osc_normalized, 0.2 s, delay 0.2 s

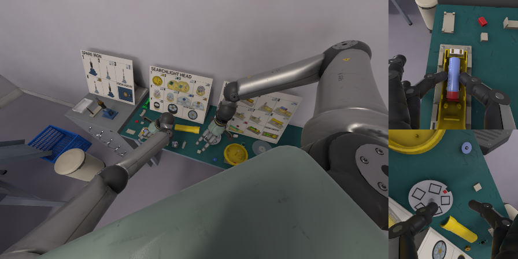R 399 -262 111, 2 13 -99, -32 94 12, 48, tips 0 -34 144, 23 102 129, 0 32 146, -23 102 129. L 624 61 49, 40 51 -76, 75 -66 -5, 17, tips 0 18 144, 23 -79 145, 0 -17 146, -23 -79 145. Base. Head -23 57. Camera 119 -30 748, 49 -21 -84, -39 -92 0

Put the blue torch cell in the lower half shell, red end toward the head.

[0.000, 0.000, 0.000, 0.000, 0.000, 0.000, 0.23, 0.000, 0.000, 0.000, 0.000, 0.000, 0.000, 0.000, 0.000, 0.000, 0.000, 0.000, 0.000, -0.002, -0.002, 0.036, 0.000, 0.000, 0.000, 0.54, 0.000, 0.007, 0.003, 0.000, 0.000, 0.000, 0.000, -0.008, -0.001, 0.000, 0.000, 0.000, 0.000, 0.000, 0.000, 0.000, 0.000]
